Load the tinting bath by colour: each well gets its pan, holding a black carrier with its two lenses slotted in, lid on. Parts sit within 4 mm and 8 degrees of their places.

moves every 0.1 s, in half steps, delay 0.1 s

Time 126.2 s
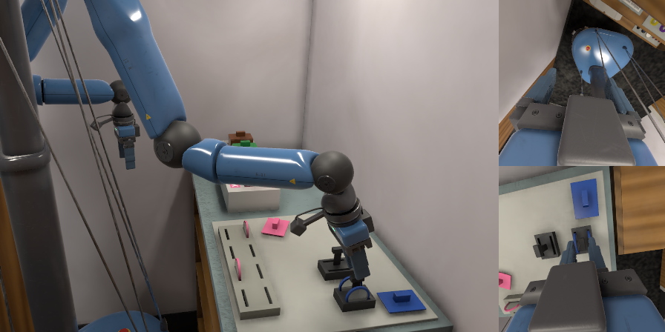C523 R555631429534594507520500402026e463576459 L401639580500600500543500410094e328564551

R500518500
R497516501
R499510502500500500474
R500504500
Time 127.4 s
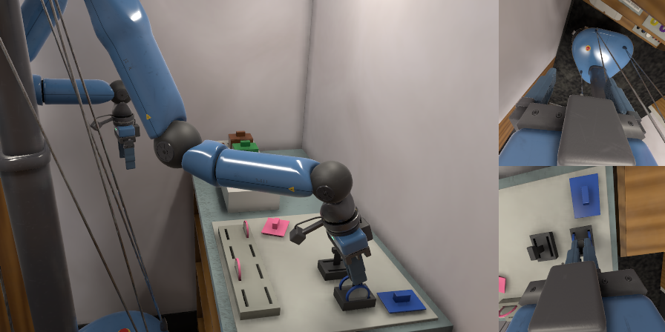C523 R555634429534594507520500402011e463576459 L401639580500600500543500410094e328564551

R484412539
R472422573
R460446603
R454470620
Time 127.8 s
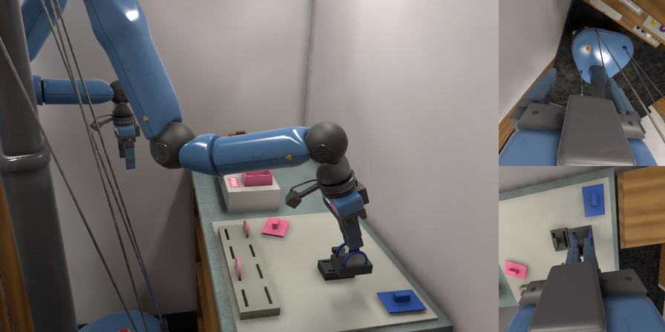C523 R551617437534594507520500402011e459578463 L401639580500600500543500410094e328564551

R451484625502502501500
R451492627
R451494625
R452494625
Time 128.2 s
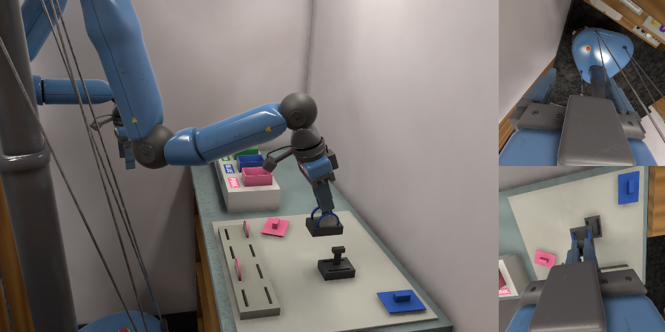C523 R541612464534594506519500402011e446583472 L401639580500600500543500410094e328564551

R452492625
R451492627
R451492627500500500500
R451492627
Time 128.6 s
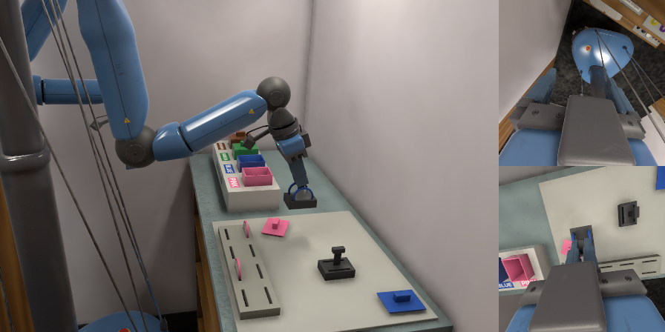C523 R530610491534594506519500402011e437584476 L401639580500600500543500410094e328564551

R452492625502500501500
R453494626
R453494626502500501500
R451492627
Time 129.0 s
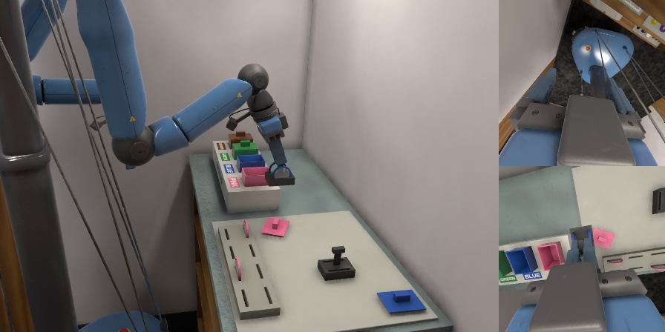C523 R520608519534594506519499402011e436584479 L401639580500600500543500410094e328564551

R451492627
R451492627
R453492626502502501500
R461496605
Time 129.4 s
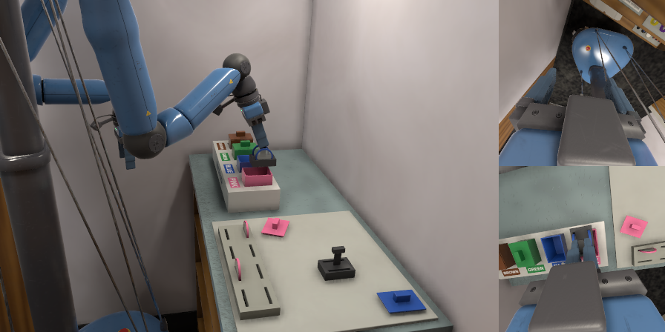C523 R509607546534594506518499402011e440583488 L401639580500600500543500410094e328564551

R469504580
R480512546
R491516518
R498512504
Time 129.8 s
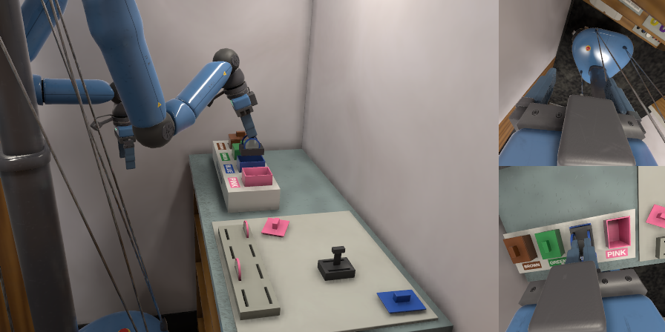C523 R502608564534594506517500402011e442581498 L401639580500600500543500410094e328564551

hold
hold
hold
R500504500498498499500
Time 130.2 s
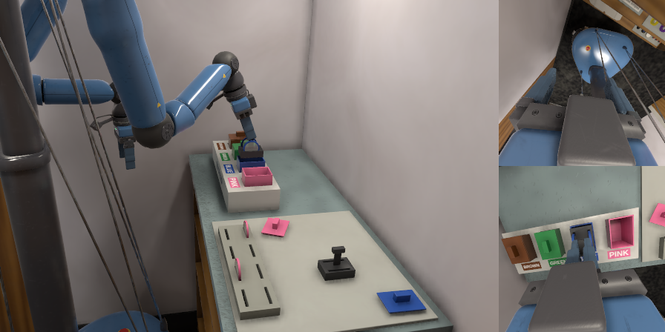C523 R502609565534594506517500402011e442581497 L401639580500600500543500410094e328564551

R501510498
R501518498
R501526498
R500540500
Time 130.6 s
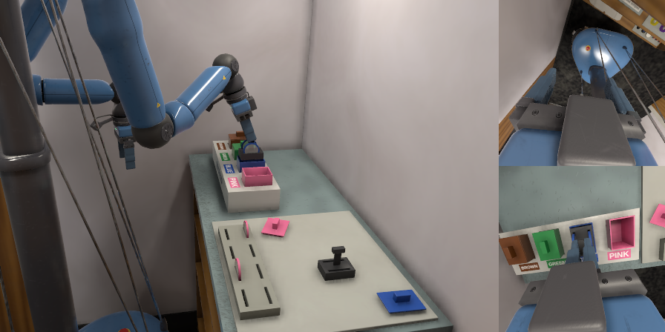C523 R502612565534594506518500402011e442581497 L401639580500600500543500410094e328564551

R500552500
R500558500
R500556500
R498546499
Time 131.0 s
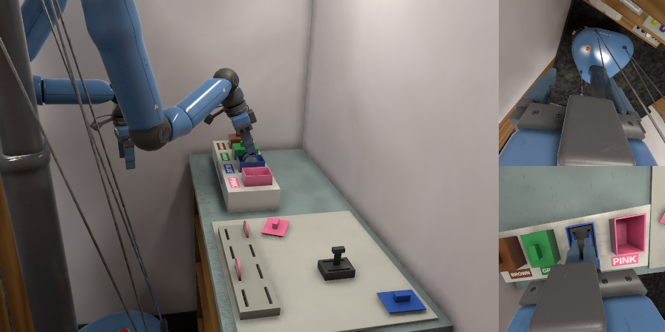C523 R502622565534594506518499402011e440582495 L401639580500600500543500410094e328564551

R498534499
R500520500
R500510500500500500510
R500504500500500500509
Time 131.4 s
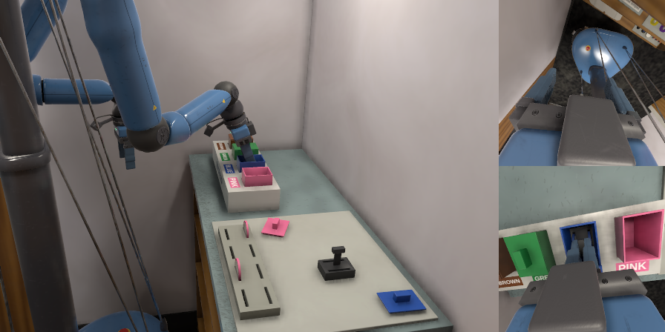C523 R502631565534594506518500402011e440582494 L401639580500600500543500410094e328564551

hold
hold
R500496500
R500478500
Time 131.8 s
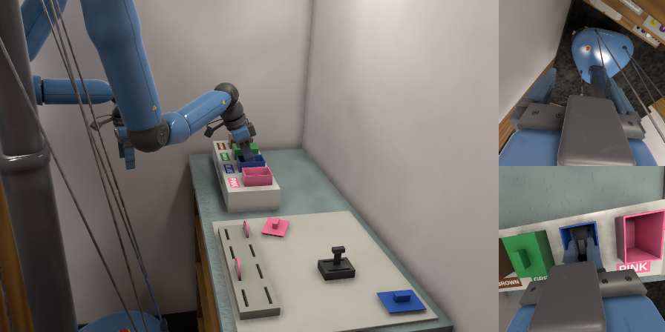C523 R502631565534594506518500402020e440582494 L401639580500600500543500410094e328564551

R500460500
R500456500
R501466498500500500510
R508482484
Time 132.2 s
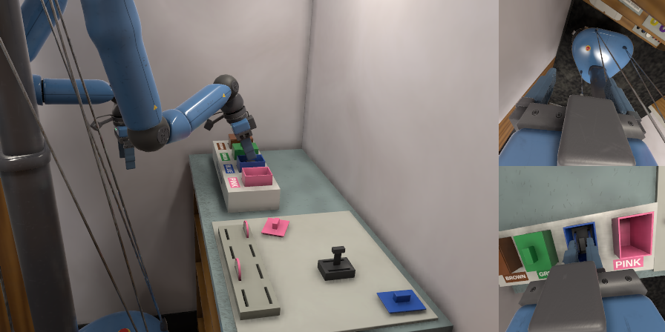C523 R502624565534594506518500402020e440582494 L401639580500600500543500410094e328564551

R519494465501502498500
R538500434500502496500
R554498406501500494500
R560498391501500494500
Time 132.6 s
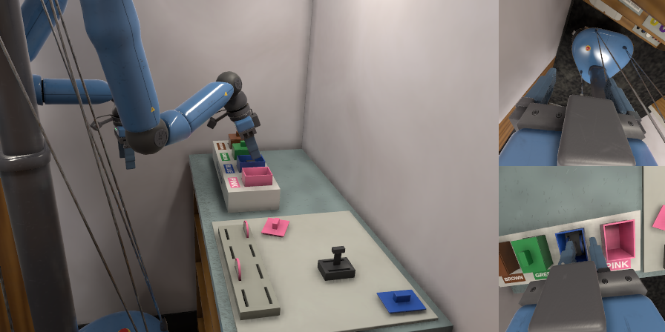C523 R507622557535593506518500402030e439583490 L401639580500600500543500410094e328564551

R562498388501500494500
R563498386501502494500
R563500386501502494500
R564500389501502494500
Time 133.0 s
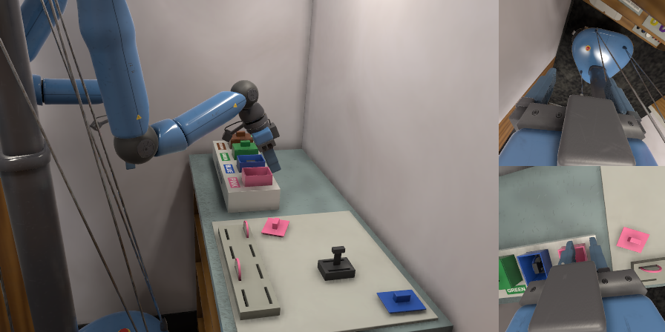C523 R520622532539592507517500402030e435584480 L401639580500600500543500410094e328564551

R564498389501500494500
R565498387499500493500
R566498385499502493500
R565498387501502494500
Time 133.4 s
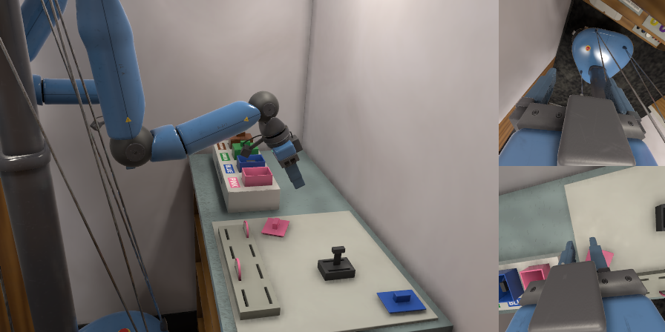C523 R534621507543590508517500402030e435584477 L401639580500600500543500410094e328564551

R565498387502502492500
R565500387499500493500
R568498386499500493500
R567498388501502494500
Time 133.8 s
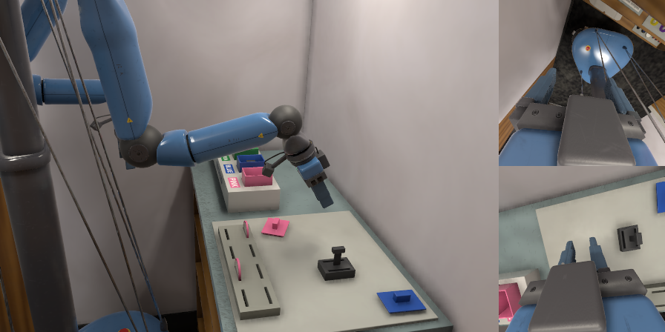C523 R548621482548587509517500401030e442584475 L401639580500600500543500410094e328564551

R565498387501502494500
R566502385499502493500
R566512385499502493500
R565532387501500494500
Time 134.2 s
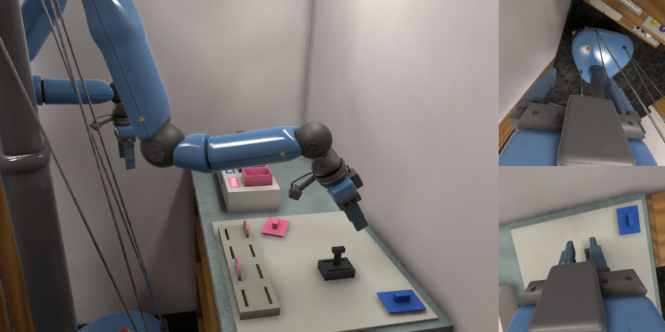C523 R563621457552585509516500401030e455580469 L401639580500600500543500410094e328564551

R561550390501500494500
R552562405
R541564429500502496500
R525550461
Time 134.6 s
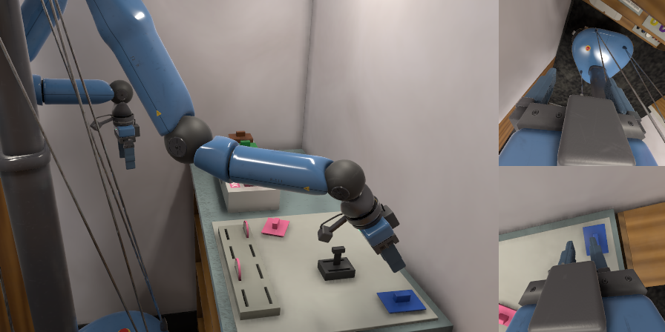C523 R576632433555583510516501401030e470572458 L401639580500600500543500410094e328564551

R509530486
R501512498
hold
hold
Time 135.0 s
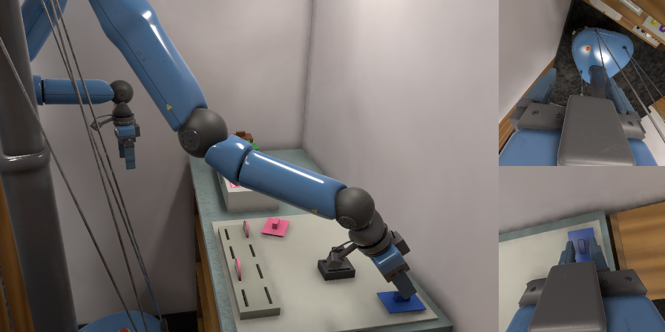C523 R579639428557582509515500401030e476568453 L401639580500600500543500410094e328564551

R501500503
hold
hold
R499510502
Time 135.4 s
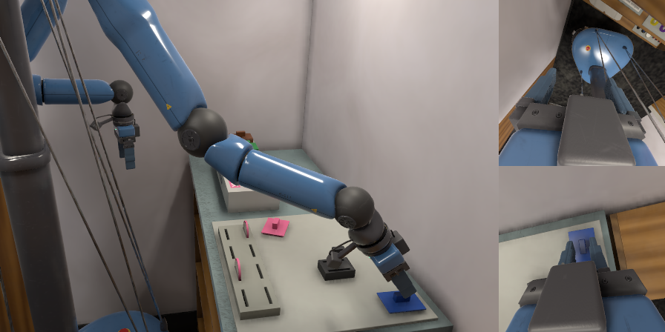C523 R579639428557582509515500401030e476568454 L401639580500600500543500410094e328564551

R499518502
R499520502
R500520500
R500518500
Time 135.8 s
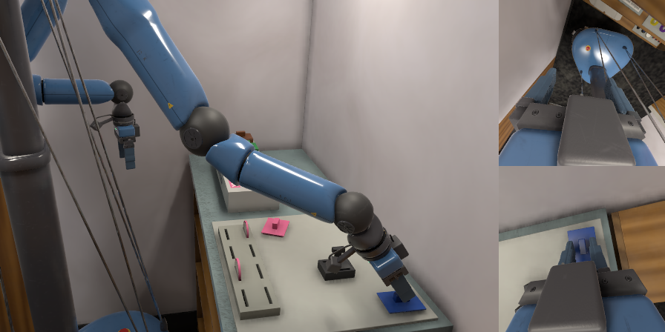C523 R579642428557582509515500401030e477567453 L401639580500600500543500410094e328564551

R500510500500498500470
R500504500
hold
hold
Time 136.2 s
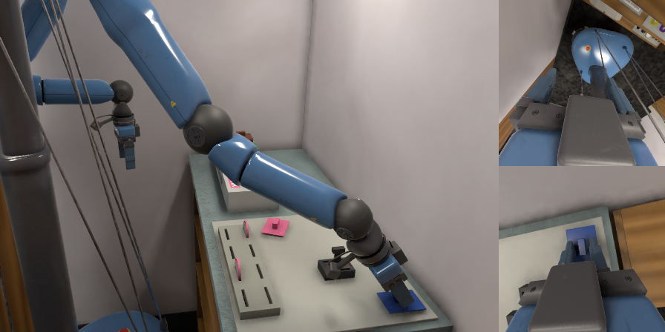C523 R579645428557582510516500401030e479566452 L401639580500600500543500410094e328564551

hold
hold
R500496500
R500478500
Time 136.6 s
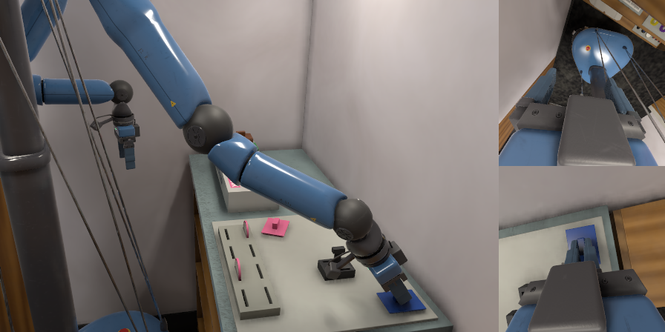C523 R579645428557582510516500401013e479566452 L401639580500600500543500410094e328564551

R498454504
R491430518
R478420536
R462438566
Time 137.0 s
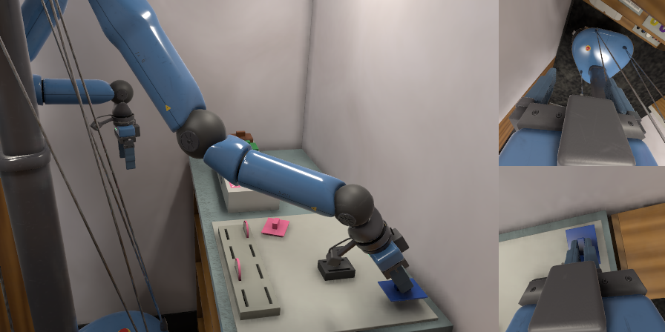C523 R578636430557582509516500401013e474570455 L401639580500600500543500410094e328564551

R448462595
R441480609
R437488614
R436492616
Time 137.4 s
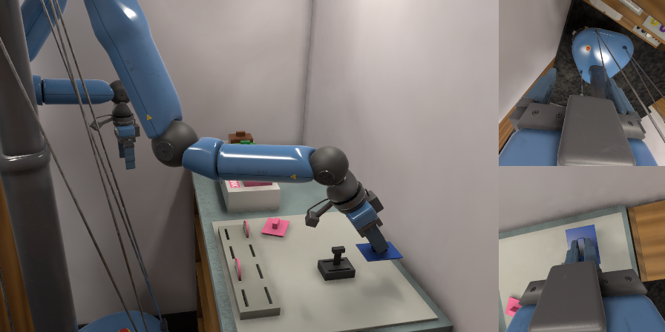C523 R568626448557582509516500401013e458579466 L401639580500600500543500410094e328564551

R436490616
R436490616
R436492616
R437492614
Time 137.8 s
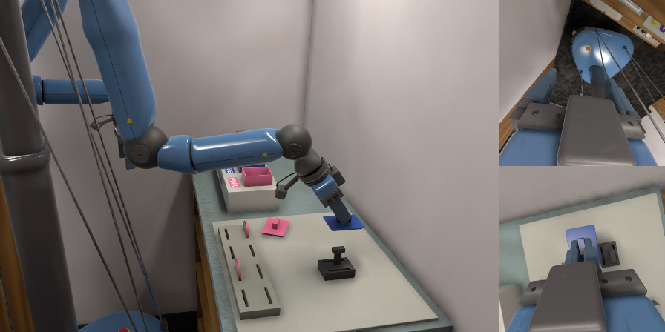C523 R554624473557582509516500401013e441584474 L401639580500600500543500410094e328564551

R437490614
R436490616
R436490616500498500500
R437490614
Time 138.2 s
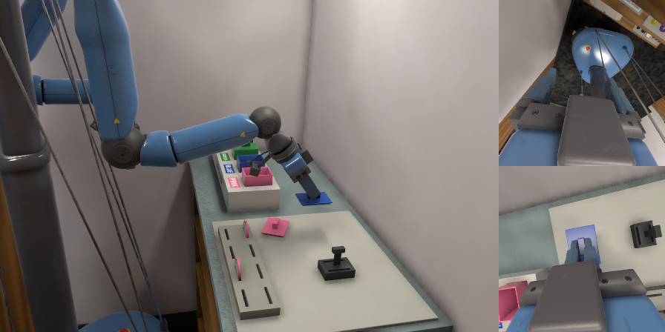C523 R540621498557582509516500401013e429585475 L401639580500600500543500410094e328564551

R437490614502498501500
R439490615
R438492617
R438490617
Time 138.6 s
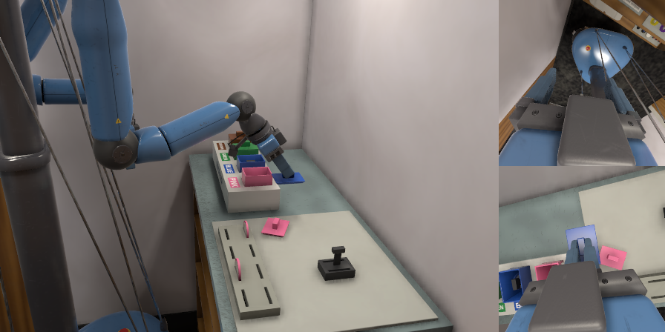C523 R526619523557582509516500401013e427585474 L401639580500600500543500410094e328564551

R436490616
R436492616500496500500
R439492615
R447494597501498503500
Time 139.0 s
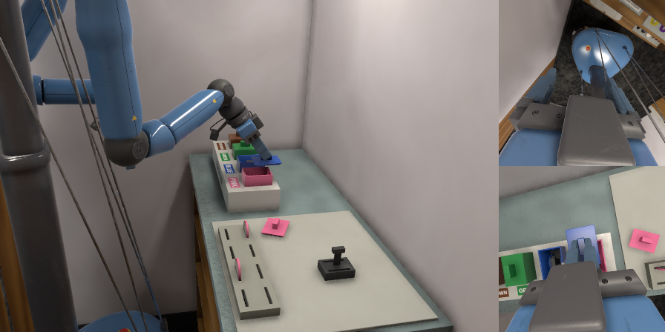C523 R512617548557581510517499401013e431584480 L401639580500600500543500410094e328564551

R459500573
R477512544
R491518518
R498512504
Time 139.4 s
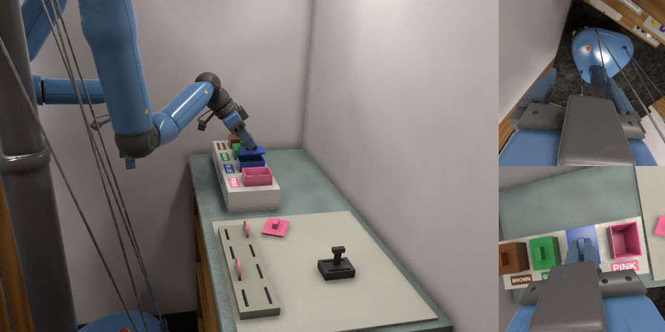C523 R503617565556582510518500402013e434583488 L401639580500600500543500410094e328564551

hold
hold
hold
R501506498
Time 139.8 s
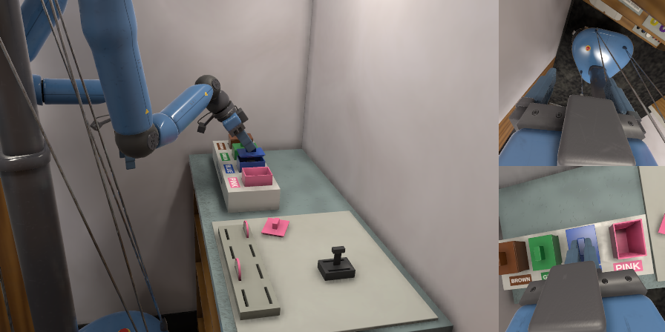C523 R502619565556582510518500402013e434583488 L401639580500600500543500410094e328564551

R501512498
R501516498
R501516498
R500514500
